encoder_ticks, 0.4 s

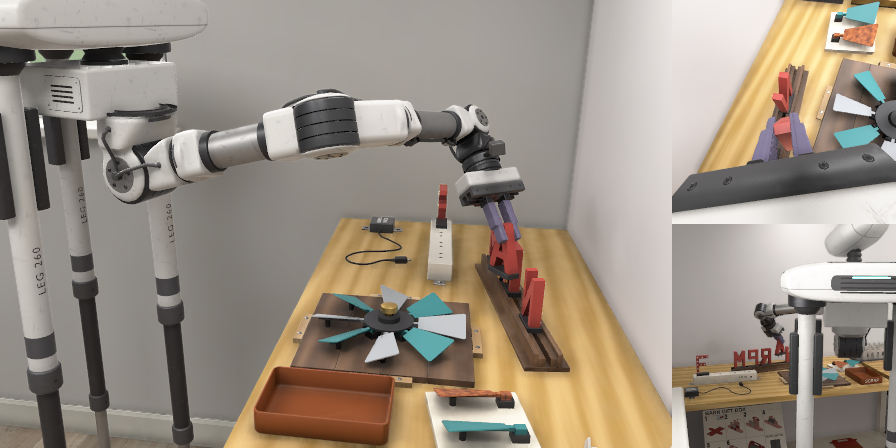R joints -2 107 -102 80 -108 99 116, 801 310 162, 52 -38 -76, -60 -80 -1, 18. Torso joints 594. Base. Camera 1094 -792 535, -48 82 -31, 86 51 1
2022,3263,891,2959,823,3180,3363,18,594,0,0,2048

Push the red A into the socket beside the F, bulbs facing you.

2090,3295,944,3171,783,3040,3203,0,594,0,0,2048
